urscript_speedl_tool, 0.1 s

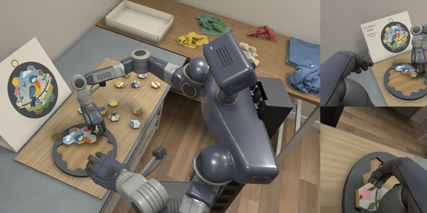R -153 1068 815, 0 100 0, 64 0 -77, 44, tips 15 14 124, 24 74 126, 6 73 125, -10 42 58, -22 41 53. L -39 738 428, 1 87 50, 89 21 -39, 96, tips 15 12 123, 21 -106 124, 4 -106 125, -13 -107 122, -28 -104 102. Base. Camera 1122, 10 73 67, 99 -13 0

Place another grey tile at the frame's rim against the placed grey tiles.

speedl(in_tool([0.000, 0.004, 0.026, 0.00, 0.00, 0.00]), a=5) # right
rq_move(177) # right
set_thumb([0.000, 0.000, 0.000]) # right
set_index([0.000, 0.000, 0.000]) # right
set_middle([0.000, 0.000, 0.000]) # right
set_ring([0.000, 0.000, 0.000]) # right
set_little([0.000, 0.000, 0.000]) # right
speedl(in_tool([0.000, 0.000, 0.000, 0.00, 0.00, 0.00]), a=5) # left
rq_move(0) # left
set_thumb([0.000, 0.000, 0.000]) # left
set_index([0.000, 0.000, 0.000]) # left
set_middle([0.000, 0.000, 0.000]) # left
set_ring([0.000, 0.000, 0.000]) # left
set_little([0.000, 0.000, 0.000]) # left
set_base([0.000, 0.000, 0.00])
